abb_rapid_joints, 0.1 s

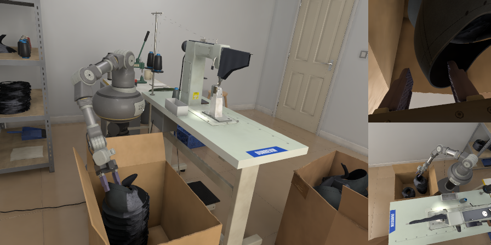R joints 98 97 33 74 -56 -8 -32, 285 -546 527, 56 -33 -76, 35 93 -14, 57. Torso joints 63. Camera 836 -1459 1250, -24 91 -34, 95 28 10
MoveAbsJ [97.5,96.9,32.8,74.4,-55.6,-7.7,-31.6], vmax, fine, tool0;
g_MoveTo 57.0;
Set_torso [63.3];

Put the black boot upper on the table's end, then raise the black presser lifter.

MoveAbsJ [97.5,100.3,35.7,70.1,-58.2,-5.1,-31.7], vmax, fine, tool0;
